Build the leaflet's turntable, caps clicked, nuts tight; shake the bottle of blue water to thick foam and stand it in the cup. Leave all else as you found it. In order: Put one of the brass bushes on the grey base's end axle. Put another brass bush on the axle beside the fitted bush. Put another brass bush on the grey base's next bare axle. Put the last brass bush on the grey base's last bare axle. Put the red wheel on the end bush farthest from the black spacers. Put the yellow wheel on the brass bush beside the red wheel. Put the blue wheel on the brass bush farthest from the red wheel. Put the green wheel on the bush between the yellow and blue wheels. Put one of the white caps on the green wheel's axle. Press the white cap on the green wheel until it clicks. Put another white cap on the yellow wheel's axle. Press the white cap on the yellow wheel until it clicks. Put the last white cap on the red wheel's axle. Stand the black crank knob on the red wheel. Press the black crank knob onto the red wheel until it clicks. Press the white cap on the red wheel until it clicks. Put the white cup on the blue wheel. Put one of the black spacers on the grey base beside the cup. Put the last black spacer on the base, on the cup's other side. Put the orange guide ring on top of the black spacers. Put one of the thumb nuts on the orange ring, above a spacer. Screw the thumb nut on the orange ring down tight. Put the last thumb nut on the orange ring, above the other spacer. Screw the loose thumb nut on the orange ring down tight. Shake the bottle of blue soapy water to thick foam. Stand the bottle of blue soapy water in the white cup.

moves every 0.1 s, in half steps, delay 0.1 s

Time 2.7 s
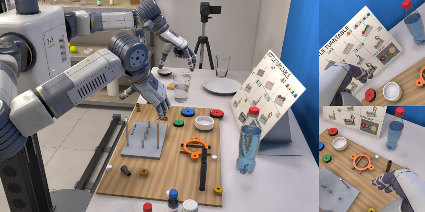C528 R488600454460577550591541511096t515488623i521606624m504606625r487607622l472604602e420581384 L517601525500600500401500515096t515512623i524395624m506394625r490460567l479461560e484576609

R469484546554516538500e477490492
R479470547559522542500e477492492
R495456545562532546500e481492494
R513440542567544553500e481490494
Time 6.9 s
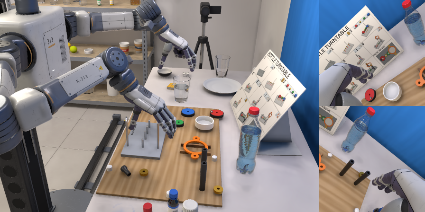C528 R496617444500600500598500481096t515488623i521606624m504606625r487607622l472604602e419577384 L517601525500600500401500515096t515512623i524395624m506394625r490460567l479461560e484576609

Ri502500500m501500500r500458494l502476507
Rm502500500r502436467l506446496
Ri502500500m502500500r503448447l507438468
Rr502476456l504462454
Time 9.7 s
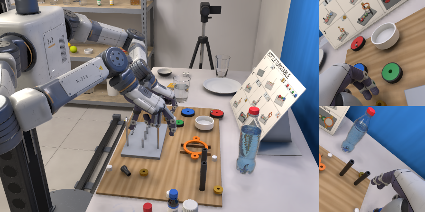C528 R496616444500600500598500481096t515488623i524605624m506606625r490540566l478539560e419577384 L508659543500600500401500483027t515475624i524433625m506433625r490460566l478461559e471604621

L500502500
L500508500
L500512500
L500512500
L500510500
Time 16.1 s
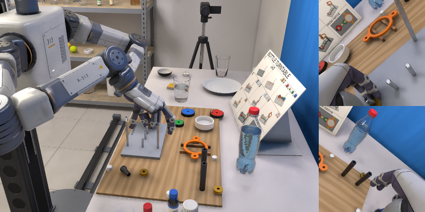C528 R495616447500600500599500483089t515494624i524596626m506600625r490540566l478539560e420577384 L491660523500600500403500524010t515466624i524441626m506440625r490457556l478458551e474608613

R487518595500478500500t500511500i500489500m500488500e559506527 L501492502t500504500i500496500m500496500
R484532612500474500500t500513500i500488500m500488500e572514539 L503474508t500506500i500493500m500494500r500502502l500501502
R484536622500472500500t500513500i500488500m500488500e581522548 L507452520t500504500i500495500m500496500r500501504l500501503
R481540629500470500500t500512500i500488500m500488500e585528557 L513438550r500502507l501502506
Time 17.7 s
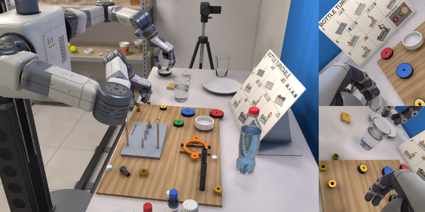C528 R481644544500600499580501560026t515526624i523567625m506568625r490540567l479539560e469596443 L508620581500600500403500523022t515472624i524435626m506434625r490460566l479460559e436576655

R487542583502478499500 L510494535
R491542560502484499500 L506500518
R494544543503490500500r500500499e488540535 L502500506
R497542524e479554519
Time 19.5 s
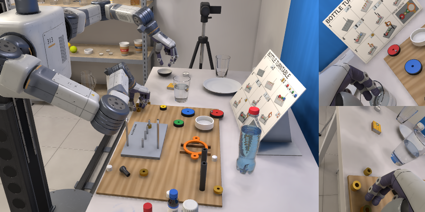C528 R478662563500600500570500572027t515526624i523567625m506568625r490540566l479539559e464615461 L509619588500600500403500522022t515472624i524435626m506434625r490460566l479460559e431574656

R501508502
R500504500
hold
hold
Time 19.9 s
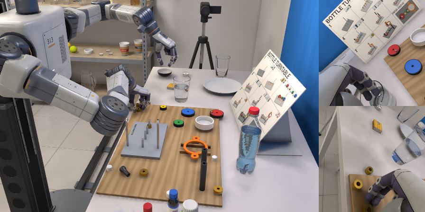C528 R479663563500600500570500572027t515526624i523567625m506568625r490540566l479539559e463616461 L509619588500600500403500522022t515472624i524435626m506434625r490460566l479460559e431574656

hold
Rt500504500i500497500m500496500 Lt500502500i500497500m500498500
hold
Rt500504500i500496500m500496500 Lt500502500
Rt500504500i500496500m500496500
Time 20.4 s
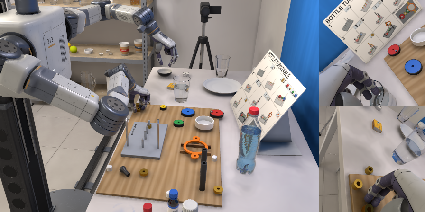C528 R479663563500600500570500572021t515529624i523565625m506565625r490540566l479539559e463616461 L509619588500600500403500522026t515473624i524432626m506432625r490460566l479460559e431574656

Rm500496500
Rt500503500i500496500m500496500
Rt500503500i500496500m500495500
Rt500504500i500496500m500495500
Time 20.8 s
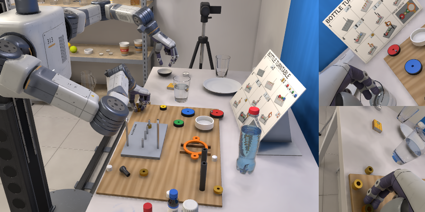C528 R479663563500600500570500572014t515532624i523561625m506560625r490540566l479539559e463616461 L509619588500600500403500522027t515474624i524432626m506432625r490460566l479460559e431574656

Rt500499500i500501500m500495500
Rt500503499i500499499m500500499
Rt500508497i499497499m500498498r500501498l500500498
Rt500510497r500500497l500500497
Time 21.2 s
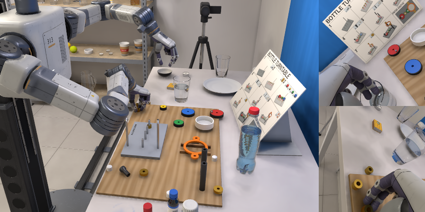C528 R479663563500600500570500572012t515532624i524560625m506558625r490540566l479539559e463616461 L509619588500600500403500522027t515474624i524432626m506432625r490460566l479460559e431574656

Rt500507498m500498499r500500497
Ri500496499m500497499r500500497l501500497
Rr500500497
Rr500500497l501501498
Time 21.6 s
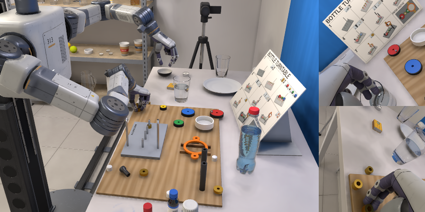C528 R479663563500600500570500572010t515534624i524559625m506558625r490540562l479539556e463616461 L509619588500600500403500522027t515474624i524432626m506432625r490460566l479460559e431574656

Rt500507499r500500497l500501498
Rt501508498m500496498l500500498
Ri499496499r500501497l500500498
Rl500501498
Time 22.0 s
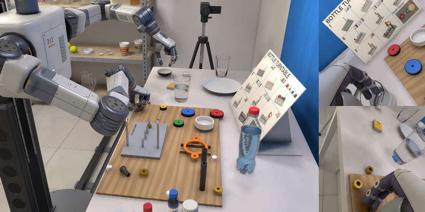C528 R478663563500600500570500572010t515534624i524559625m506558625r490540559l479540553e463616461 L509619588500600500403500522027t515474624i524432626m506432625r490460566l479460559e431574656

Rt500508498i499495499 L490504497500504500500
Ri499495498r500501499 L476512490500510500500
R500486500t500509497l500501499 L460530485500524500500
R500462497r499501499 L447550481500538500500
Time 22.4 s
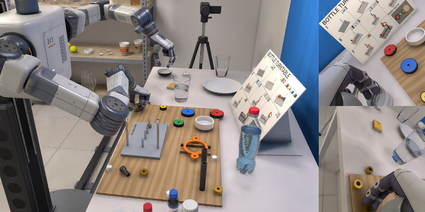C528 R479663563500600500570500572010t515534624i524558625m506558625r490541557l479541551e463616461 L506621586500600500404500527027t515474624i524432626m506432625r490460566l479460559e429574657

R505442479500504500500r499501499 L439568477500552500500
R511436450500510500500m500496499r499502499 L435578475500558500500
R517448417500518500500e506476429 L435582475500560500500
R524468389500526500500t501510497i499494498m500495498e494484409 L435580475500558500500
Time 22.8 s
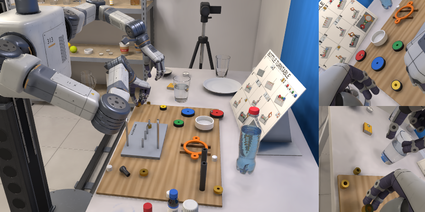C528 R480652556500600500573500568010t515534624i524559625m506558625r490543556l478542551e465612457 L494635582500600500420500560027t515474624i524432626m506432625r490460566l479460559e423573658

R527482375500530500500e483490400 L439576477500556500500
R525490379498530501500e475494403 L446568479500550500500
R523494391498528501500e472492412 L456560482500542500500
R521496402498524501500 L464552487500536500500
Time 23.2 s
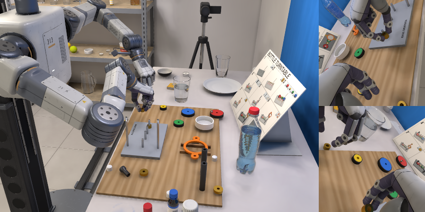C528 R485648532500600500585500552009t516534624i524559625m506558625r490543556l478542551e462610438 L482650577500600500447500585027t515474624i524432626m506432625r490460566l479460559e422574658

R519498416500520500500 L473544490500528500500
R515502428500518500500 L480536492498518501500
R511506443498514501500 L489524495500508500500
R508510460498508501500
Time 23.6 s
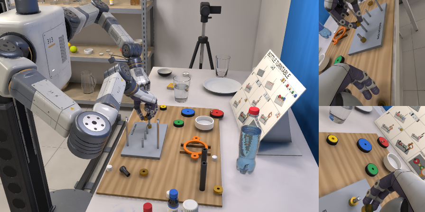C528 R489648515500600500592500539009t516534624i524559625m506558625r490543556l478542551e456609424 L477658575500600500463500593027t515474624i524432626m506432625r490460566l479460559e425576658

R505510477 L500502500
R502506489499502498500
hold
hold
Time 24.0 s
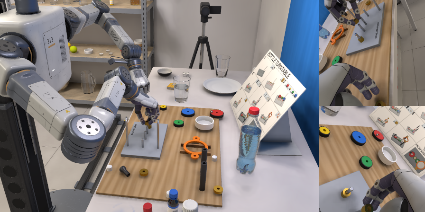C528 R490650511500600500593500537009t516534624i524559625m506558625r490543556l478542551e453609419 L477659575500600500463500593027t515474624i524432626m506432625r490460566l479460559e425577658

R501500502
hold
R501502502 L500504500
R501504502 L500508500
R501508502 L500512500
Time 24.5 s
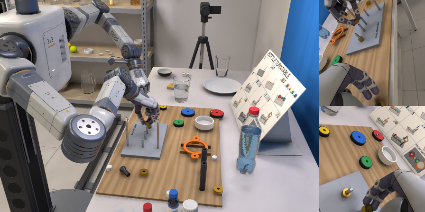C528 R490650511500600499593500537009t516534624i524559625m506558625r490543556l478542551e453609420 L477659575500600500463500593027t515474624i524432626m506432625r490460566l479460559e425577658

R500510500 L500512500
R500512500 L498510501
R500512500 L498510501
R500510500 L498512501
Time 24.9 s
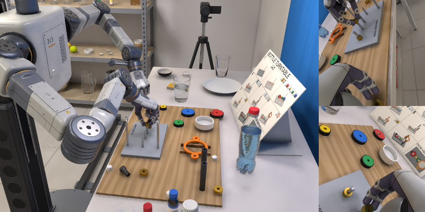C528 R490652511500600499593500537009t516534624i524559625m506558625r490543556l478542551e453610420 L477661575500600500463500593027t515474624i524432626m506432625r490460566l479460559e426578657

R500510500 L501512502
R500510500
R500512500e500498497 L500502500
R500512500
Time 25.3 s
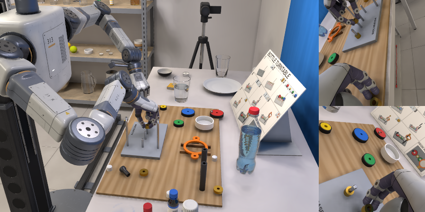C528 R490654511500600499593500537009t516534624i524559625m506558625r490543556l478542551e452611420 L477663575500600500463500593027t515474624i524432626m506432625r490460566l479460559e427578657

R500512500
R500510500
R500510500
R500512500
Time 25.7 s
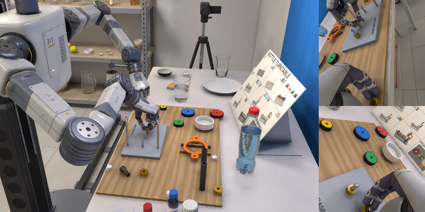C528 R490656511500600499593500537009t516534624i524558625m506558625r490543556l478542551e452611420 L477663575500600500463500593027t515474624i524432626m506432625r490460566l479460559e427578657

R500512500
R500512500
R500510500
R500510500
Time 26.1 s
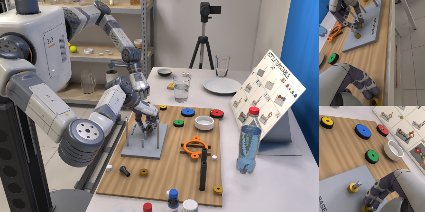C528 R490659511500600499593500537009t516534624i524559625m506558625r490543556l478542551e451613420 L477663575500600500463500593027t515474624i524432626m506432625r490460566l479460559e427578657

R500510500
hold
hold
hold
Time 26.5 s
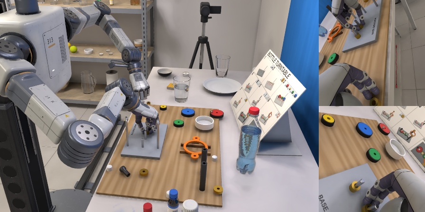C528 R490660511500600499593500537009t516534624i524558625m506558625r490543556l478542551e451614420 L477663575500600500463500593027t515474624i524432626m506432625r490460566l479460559e427578657

Rt500505499i499497499m500498499 Lt500495500i500506500m500505500
R500498500t500499500i500499500m500499500
Rt500498500i500502500m500502500 Lt500495500i500507499m500505500
R500492500t500496500i500505500m500504500 Lt500496500i500507499m500505500
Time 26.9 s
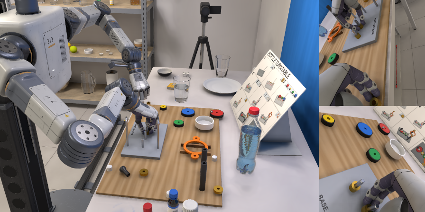C528 R490660511500600499593500537011t516532624i524559625m506558625r490543556l478542551e451613420 L477663575500600500463500593018t515470624i524437626m506436625r490460566l479460559e427578657

R500472500m500505500 Lt500496500i500506500m500505500
R500448500m500505500 Lt500496500m500505500
R500422500i500502500r500499502l500499501 Lt500501500i499505500m501500500
R500404497m500502500r500498506l501498506e528450498 Lt501496499i499502499m500502499
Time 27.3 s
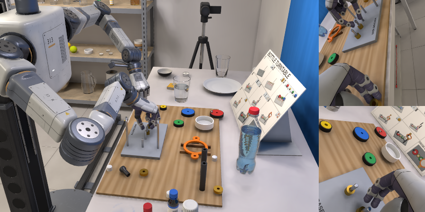C528 R490653511500600499593500537019t515529624i524564625m506564625r490543556l478542551e452611419 L477663575500600500463500593011t515468625i524443626m506441626r490460566l479460559e427578657

R500390483500502500500t500499500i500501500r500499504l500499504e524438488 Lt501491497i499503498m500503498r500500498l500500498
R499386461501504502500r501497504l500499503 Lt501488497m500504498r500500497
R498412425501508502500r501498504l500500502 Lt501492498l501500497
R497446392500510500500 L499496498i499504499r500500497
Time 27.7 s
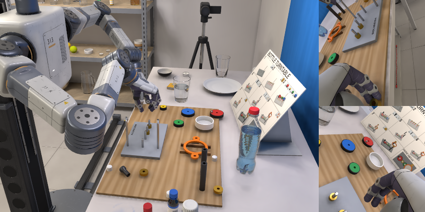C528 R490631506500600500594500535021t515529624i524565625m506565625r490540561l478540555e455600417 L477663575500600500463500593009t515466624i524443625m506440625r490460564l479460558e427578657

R496480373498512501500r500500502 L500476497t500493498m500505498r500500497l501499498
R497498365500512500500r499501502l501499503e396476402 L501454492l500500498
R498506366500512500500e387470406 L505440469500498500500t500492498r500500497l500500498
R497508367500512500500l500500502 L509440440498494501500l500500498
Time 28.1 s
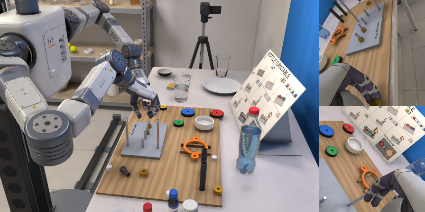C528 R489627480500600500596500527021t515529624i524565625m506565625r490540565l479539558e440595398 L477657574500600500463500593009t515466624i524443625m507441625r490460561l479460555e425577658

R496510373500512500500r500500501l500500501 L514456409500490500500m499505498r500499497l500499498e571528476
R498516384500510500500 L517476390501486502500t500491497l500499498
R499530402500508500500 L521488377500484500500r500499498l500499498
R500546424500508500500 L520492376500484500500r500499498
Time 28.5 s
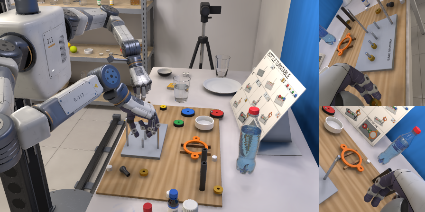C528 R489630455501600500598499519021t515529624i524565625m506565625r490540566l479539560e417588384 L480650555500600500456499590009t515466624i524443625m506441625r490460558l478459552e438582653

R499554450 L518494374500484500500i499505498
R498554470 L520494376500484500500t500490497r500499499
R500548486 L519496381499484498500r500499499e597546392
R500538493 L517496390499484498500m500506498
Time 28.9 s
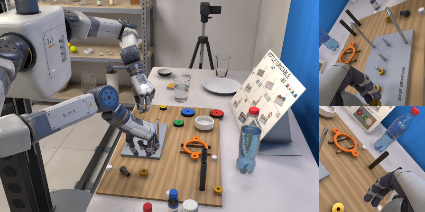C528 R488640446500600500599500517021t515529624i524565625m506565625r490540566l479539560e406588381 L484648530500600501446499584009t515466624i524443625m506441625r490459557l478459551e462595636

L514498402500486500500r499498499
R500506500 L512498413500488500500
L509502430500492500500
L508504443499494498500
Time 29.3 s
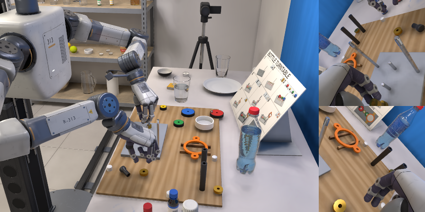C528 R488644445500600500599500517021t515529624i524565625m506565625r490540566l479539560e406589381 L487648510500600501439499579009t515466624i524443625m506441625r490457556l478459551e476601615

L506508457499494498500
L504510470
L501508484
hold
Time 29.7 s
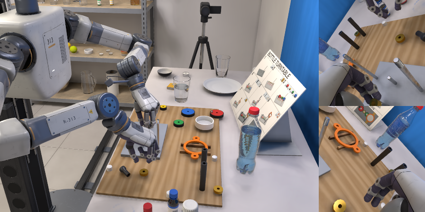C528 R488644445500600500599500517021t515529624i524565625m506565625r490540566l479539560e406589381 L488650502500600500436500577009t515466624i524443625m506441625r489457556l478459551e479605605

hold
hold
L500502500
L502504499
L502506499
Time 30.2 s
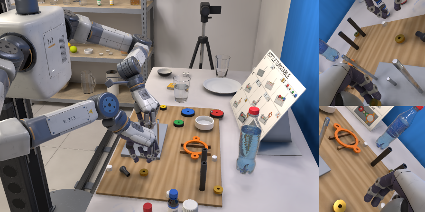C528 R488644445501600500599499517021t515529624i524565625m506565625r490540566l479539560e406589381 L488650502500600500436500577009t515466624i524443625m506441625r489457556l478459551e479605604

L500508500
L498510501
L498512501
L500512500
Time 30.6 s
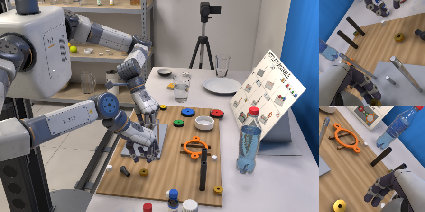C528 R488644445501600500599499517021t515529624i524565625m506565625r490540566l479539560e406589381 L488652502501600500436500577009t515466624i524443625m506441625r489457556l478459551e479606604

L500512500
L500512500
L500510500
L500510500
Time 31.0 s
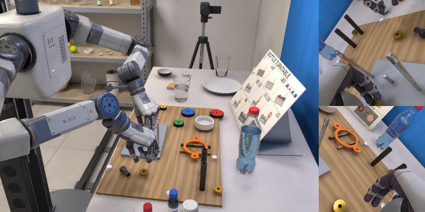C528 R488644445501600500599499517021t515529624i524565625m506565625r490540566l479539560e406589381 L488654502500600500436500577009t515466624i524443625m506441625r489457556l478459551e479608604

L500510500
L500512500
L500512500e500498500
L500512500
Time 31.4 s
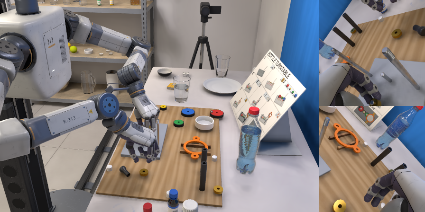C528 R488644445501600500599499517021t515529624i524565625m506565625r490540566l479539560e406589381 L488656502500600500436500577009t515466624i524443625m506441625r489457556l478459551e478609604

L500510500
L500512500
L500512500
L500512500
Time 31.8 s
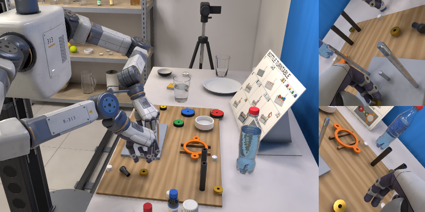C528 R488644445500600500599500517021t515529624i524565625m506565625r490540566l479539560e406589381 L488659502500600500436500577009t515466624i524443625m506441625r489457556l478459551e478609604

L500510500
L501508502
hold
hold
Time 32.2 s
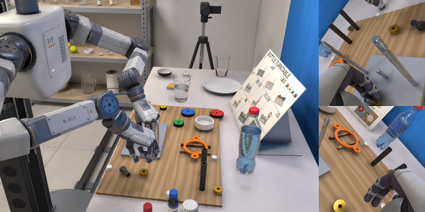C528 R488644445501600500599499517021t515529624i524565625m506565625r490540566l479539560e406589381 L488661502500600500436500577009t515466624i524443625m506441625r489457556l478459551e477610604

L500500500t501492498i499503499m500505498
L500498500t500497499i500501499m500502499
Lt500501500i500499500m500499500
L500492500t500503500i500497500m500497500
L500470500t500505500i500495500m500495500
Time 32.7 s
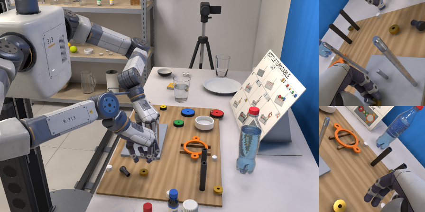C528 R488644445500600500599500517021t515529624i524565625m506565625r490540566l479539560e406589381 L488660502500600500436500577011t515467624i524442625m506440626r489457556l478459551e477610604

L500444500t500506500i500493500m500494500r500502504l500501502
L500418500t500503500m500496500r500501503l501502505
L500404500r500502507l500501504e525448497
L500398500r500500504
